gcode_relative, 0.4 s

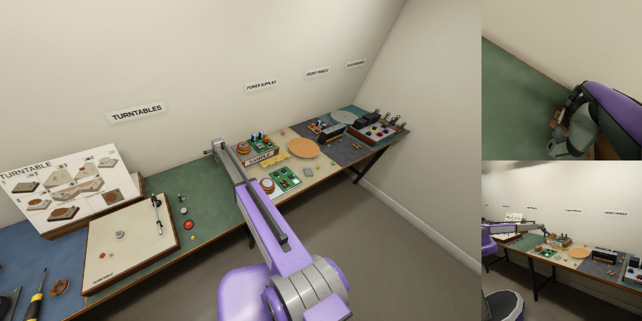R 871 190 5, -12 -2 -99, 98 14 -12, 22, tips 16 20 105, 16 76 105, 6 37 87, -9 32 79, -18 32 71. Base. Camera 36 158 836, 69 -12 -72, -17 -99 0

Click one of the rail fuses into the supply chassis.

G91 G1 X-0.1 Y-0.1 Z-0.8 A0.0 B0.0 C0.5 S15.1
M100 (thumb) 0.9 4.3 -1.8
M100 (index) 1.2 -4.9 0.0
